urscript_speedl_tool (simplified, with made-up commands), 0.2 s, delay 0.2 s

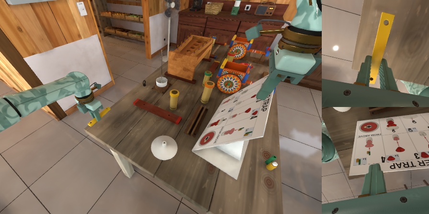R 269 219 266, 1 100 1, 50 -1 87, 0. L -320 494 419, -1 100 0, 88 1 -48, 17. Base. Head 0 45. Camera 548, 0 71 71, 100 0 0

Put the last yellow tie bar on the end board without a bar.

right: speedl(in_tool([0.000, 0.000, 0.000, 0.00, 0.00, 0.00]), a=5)
right: rq_move(255)
left: speedl(in_tool([0.019, 0.112, -0.164, 0.00, 0.00, 0.18]), a=5)
left: rq_move(255)
set_base([0.000, 0.000, 0.00])
set_head([0.00, 0.00])
